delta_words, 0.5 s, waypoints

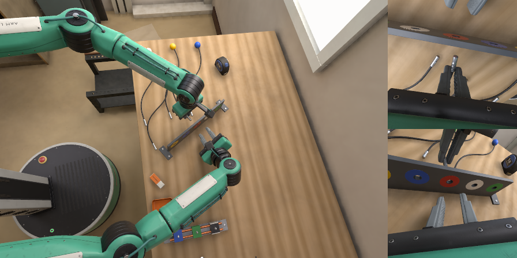R 121 802 258, -30 53 79, 64 -50 58, 28. L 45 798 336, 0 100 0, -73 0 -68, 8. Camera 1655, 9 94 32, 100 -10 0

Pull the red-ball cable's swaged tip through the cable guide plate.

R left 4 down 1 away 5 tipaway 0 L right 7 near 3 close 8
